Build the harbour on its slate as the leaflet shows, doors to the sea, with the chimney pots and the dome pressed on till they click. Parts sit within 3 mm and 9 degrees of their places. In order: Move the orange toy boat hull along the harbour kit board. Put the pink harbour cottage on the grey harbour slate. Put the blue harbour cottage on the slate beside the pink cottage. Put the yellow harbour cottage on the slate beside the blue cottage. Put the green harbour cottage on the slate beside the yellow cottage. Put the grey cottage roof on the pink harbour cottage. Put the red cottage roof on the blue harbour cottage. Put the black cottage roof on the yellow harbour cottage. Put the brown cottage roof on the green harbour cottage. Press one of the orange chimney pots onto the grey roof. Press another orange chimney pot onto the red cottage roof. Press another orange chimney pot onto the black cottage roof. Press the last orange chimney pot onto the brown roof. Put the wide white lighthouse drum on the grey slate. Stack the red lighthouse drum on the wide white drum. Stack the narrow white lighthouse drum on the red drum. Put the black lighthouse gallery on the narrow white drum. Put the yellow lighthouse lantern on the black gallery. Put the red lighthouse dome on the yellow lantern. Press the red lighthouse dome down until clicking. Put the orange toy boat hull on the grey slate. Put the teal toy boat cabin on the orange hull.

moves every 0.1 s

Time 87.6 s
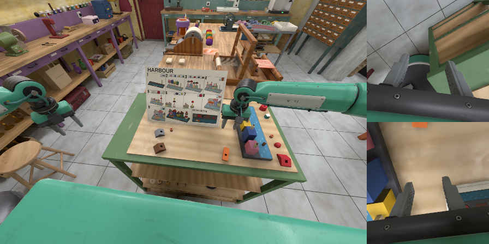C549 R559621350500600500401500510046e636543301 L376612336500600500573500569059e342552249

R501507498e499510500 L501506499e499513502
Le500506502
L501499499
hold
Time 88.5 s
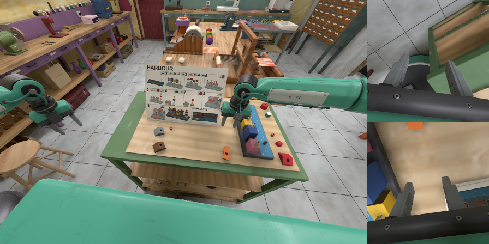C549 R557617350500600500401500514046e634541302 L376610336500600500573500569059e341552249

R457488501500516500500
R449495502500517500500
R447498501500518500504e457495530
R448499500500518500500e457496527
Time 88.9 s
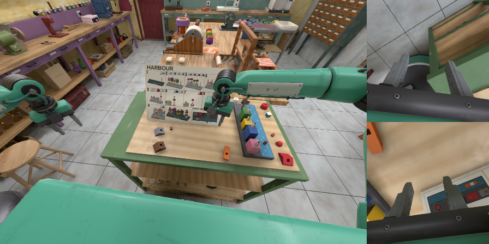C549 R538613350500600500407500537048e619538314 L376610336500600500573500569059e342552249

R448499500500518500500e455497525
R449500501500518500500e453499523
R448500502500518500505e453499520
R448500501500518501500
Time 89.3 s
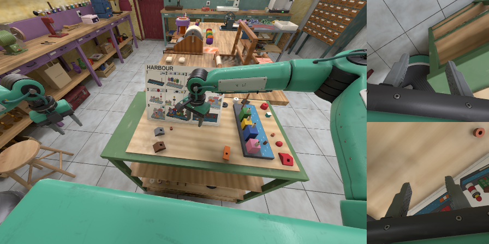C549 R512613351501600499423501564055e599537323 L376610336500600500573500569059e342552249

R448499501501518501503
R448499501501518500500
R447500501500518500500
R448504501500518500500
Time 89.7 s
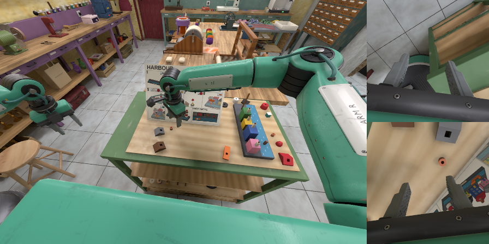C549 R489613352501600499444501583058e577538329 L376610336500600500573500569059e342552249

R451509501501518501500
R461520501501517501500
R474529500501515500500
R487527500501510500500
